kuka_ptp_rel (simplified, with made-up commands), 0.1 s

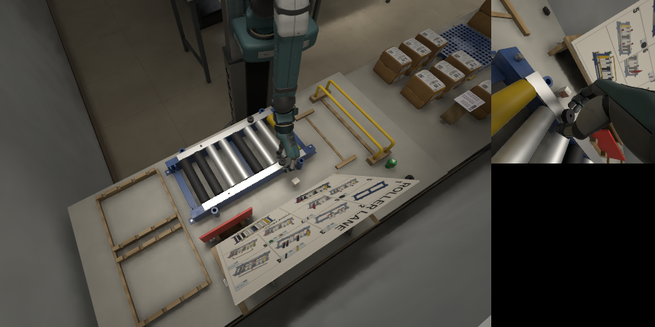R joints 10 42 128 -29 -30, 521 -88 84, 4 -31 -95, 97 22 -3, 37, tips 20 20 125, 21 73 126, 4 72 125. Torso joints 742. Base. Camera 871 -325 902, -43 11 -90, 31 95 -3

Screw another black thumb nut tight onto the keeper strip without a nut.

GRIP(18.0)
SET_thumb({thumb_x -0.7, thumb_y 14.2, thumb_z -0.7})
SET_index({index_x 0.0, index_y -12.9, index_z 0.0})
SET_middle({middle_x 0.0, middle_y -13.9, middle_z 0.0})
